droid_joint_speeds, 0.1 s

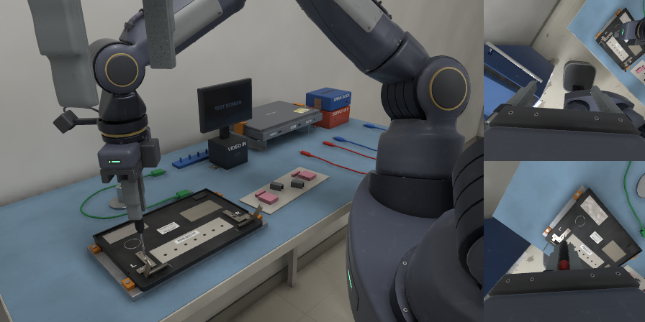R joints -24 54 8 76 -27 63 -147, 511 29 128, 0 -1 -100, 20 -98 1, 15. L joints -8 0 5 90 -20 95 12, 366 256 391, 0 0 -100, 0 -100 0, 110. Torso joints 571. Base. Camera 230 501 435, 20 -89 -40, -98 -21 -2

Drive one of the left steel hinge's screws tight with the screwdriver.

[0.12, 0.03, 0.21, 0.01, -0.19, 0.04, -0.85, 1.00, 0.00, 0.00, 0.00, 0.00, 0.00, 0.00, 0.00, 0.00, 0.000, 0.000, 0.000, 0.00]
